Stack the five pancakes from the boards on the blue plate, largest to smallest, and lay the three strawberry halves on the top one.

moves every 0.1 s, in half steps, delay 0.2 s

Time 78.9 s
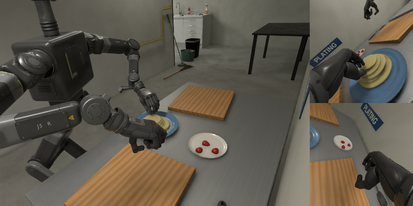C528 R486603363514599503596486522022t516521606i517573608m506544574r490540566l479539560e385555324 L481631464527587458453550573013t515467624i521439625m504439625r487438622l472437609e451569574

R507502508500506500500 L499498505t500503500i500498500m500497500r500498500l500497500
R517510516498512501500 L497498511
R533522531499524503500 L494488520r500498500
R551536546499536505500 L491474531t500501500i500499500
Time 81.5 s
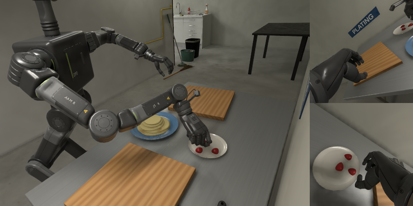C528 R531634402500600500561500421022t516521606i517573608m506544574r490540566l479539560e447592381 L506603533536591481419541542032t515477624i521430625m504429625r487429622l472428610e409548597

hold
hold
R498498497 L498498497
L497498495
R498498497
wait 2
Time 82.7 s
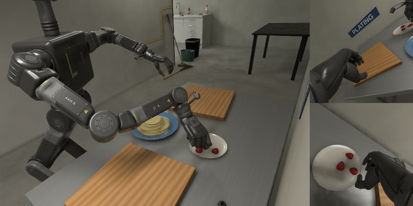C528 R531640402500600500561500421022t516521606i517573608m506544574r490540566l479539560e447594383 L506603532536591481419541542032t515477624i521430625m504429625r487429622l472428610e409548597

R503522501t500503500i500497500
R503510501t501505500i501495500
R501504502
R500500500i501495500
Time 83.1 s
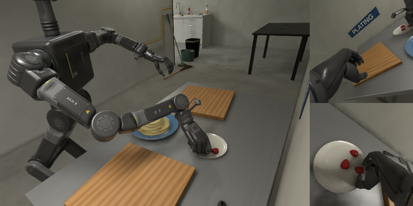C528 R532646403500600500561500421020t517523606i517571608m506544574r490540566l479539560e446595386 L506603532536591481419541542032t515477624i521430625m504429625r487429622l472428610e409548597

Ri500495500
Rt500501500i500495500
Rt500502500i500495500
Rt500504500i501495500
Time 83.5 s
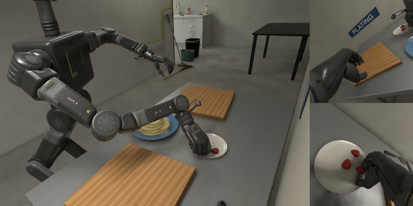C528 R533647403500600500561500421013t517526606i518565608m506544574r490540566l479539560e447595386 L506603532536591481419541542032t515477624i521430625m504429625r487429622l472428610e409548597

Rt500505500i501495500
R499496498i501494500e502494496
R499496498t500502499i500498499
R499490498i500497498m500500499r500500499l500500499
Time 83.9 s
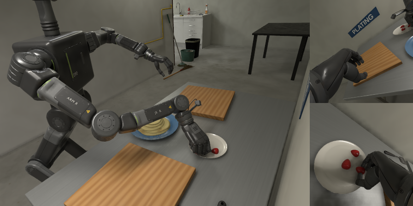C528 R532647403500600500561500421011t517528607i518563609m506544574r490540566l479539560e447594385 L506603532536591481419541542032t515477624i521430625m504429625r487429622l472428610e409548597

R497482499t500503499m500500498r500500498l500500498
R499468498
R498460497t500502499
R499470498
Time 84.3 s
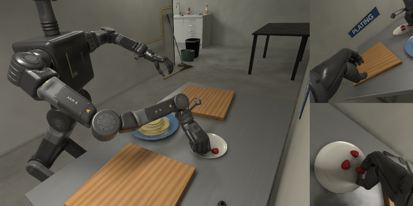C528 R532644403500600500561500421010t517528607i518562609m506544573r490540565l478539558e447593384 L506603532536591481419541542032t515477624i521430625m504429625r487429622l472428610e409548597

hold
hold
hold
R497480502
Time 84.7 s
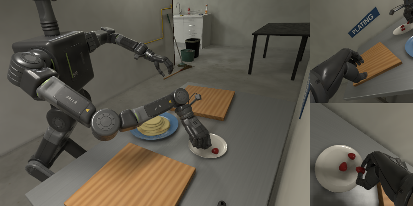C528 R532639403500600500561500421010t517529607i518562609m506544572r490540564l478539558e448593384 L506603532536591481419541542032t515477624i521430625m504429625r487429622l472428610e409548597

R491460508500496500500
R474442527500484500500
R453434550500472500500e490498471
R432450574500460500500e482508471
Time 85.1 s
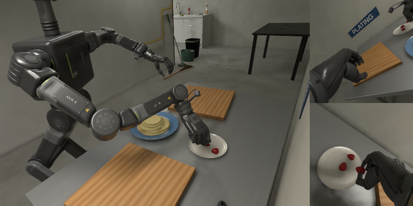C528 R530632406500600500565500424010t517529607i518562609m506544572r490540564l478539558e447592382 L506603532536591481419541542032t515477624i521430625m504429625r487429622l472428610e409548597

R418474592501448502500e478518479
R410492602501444502500e476524487
R410496602501442502500e478520495 L499496498
R408500603501442502500e484518500
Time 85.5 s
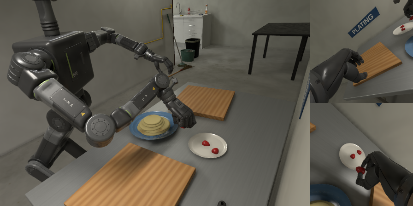C528 R514625425501600500587499451010t517529607i518562609m506544572r490540564l478539558e443595377 L506603532536591481419541542032t515477624i521430625m504429625r487429622l472428610e409548597

R410502602501444502500
R421504590501450502500
R435506574501458502500
R457518549501472502500
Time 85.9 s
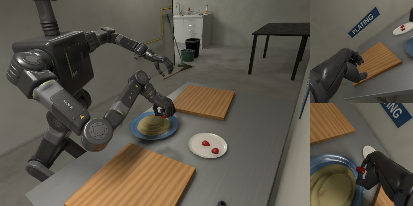C528 R494625448500600500600500494010t517529607i518562609m506544572r490540564l478539558e440599378 L506603532536591481419541542032t515477624i521430625m504429625r487429622l472428610e410548597

R478528525503486501500
R491532508503494501500
R497532499
R501524497
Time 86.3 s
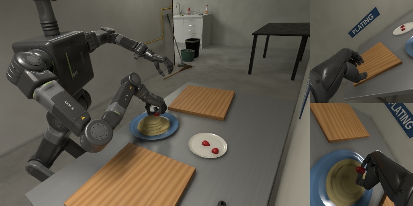C528 R489631454500600500600500504010t517529607i518562609m506544572r490540564l478539558e438602380 L506603532536591481419541542032t515477624i521430625m504429625r487429622l472428610e410548597

R501516497
Rt500500499i500499499
R499498498t500497499i500504499m500500501r500500501l500500501
Rt499495499i499507499m500500502r500500502l500500502
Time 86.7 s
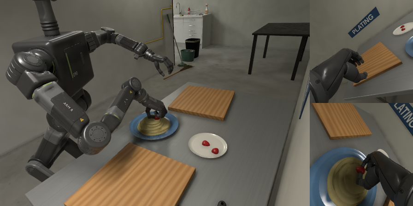C528 R489635453500600500600500504010t517529607i518563609m506544572r490540564l478539558e437603379 L506603532536591481419541542032t515477624i521430625m504429625r487429622l472428610e409548597

Ri499507499
Rt500498500i500504500
Ri500501500
R501496497t500499500i500501500
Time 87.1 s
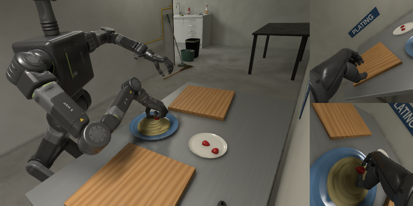C528 R489634453500600500600500504018t517524606i517570608m506544574r490540566l478539560e437603379 L506603532536591481419541542032t515477624i521430625m504429625r487429622l472428610e409548597

R501486497e509490499
R501474497
R502452496
R508432493500498500500t500498500i500501500
R529430478500494500500
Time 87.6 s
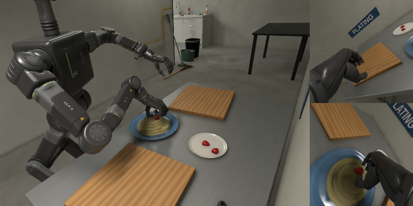C528 R490630453500600500600500504020t517523606i517571608m506544574r490540566l478539560e439600379 L506603532536591481419541542032t515477624i521430625m504429625r487429622l472428610e410548597

R552440459500488500500
R578462436500478500500
R596486423500468500500
R605512415500464500500e498460447
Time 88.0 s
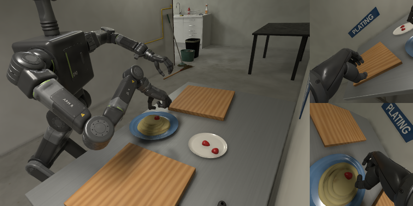C528 R498617448500600500599500511022t517521606i517572608m506544574r490540566l478539560e443593374 L506603532536591481419541542032t515477624i521430625m504429625r487429622l472428610e410548597

R609532413500464500500e502466461
R609546413499464498500
R605550415501464497500
R598548422501466497500
